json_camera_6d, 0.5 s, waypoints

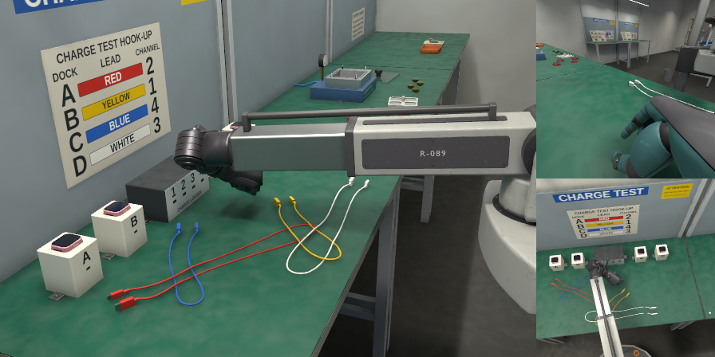R -54 14 1340, 0 50 87, 99 -9 5, 7, tips 15 29 122, 16 66 123, 6 36 87, -9 31 78, -19 32 71. Base. Camera 590, -3 -92 -40
{"arm": {"position": [-0.054, 0.014, 1.340], "rotation": [-0.107, -0.863, 0.494, 0.994, -0.093, 0.053], "gripper": 0.007, "thumb": [0.015, 0.029, 0.122], "index": [0.016, 0.066, 0.123], "middle": [0.006, 0.036, 0.087], "ring": [-0.009, 0.031, 0.078], "little": [-0.019, 0.032, 0.071]}, "base": [0.000, 0.000, 0.000]}

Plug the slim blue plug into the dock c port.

{"arm": {"position": [-0.056, 0.016, 1.338], "rotation": [-0.109, -0.864, 0.491, 0.994, -0.096, 0.052], "gripper": 0.007, "thumb": [0.015, 0.029, 0.122], "index": [0.016, 0.066, 0.123], "middle": [0.006, 0.036, 0.087], "ring": [-0.009, 0.031, 0.078], "little": [-0.018, 0.033, 0.071]}, "base": [0.045, 0.117, 0.001]}
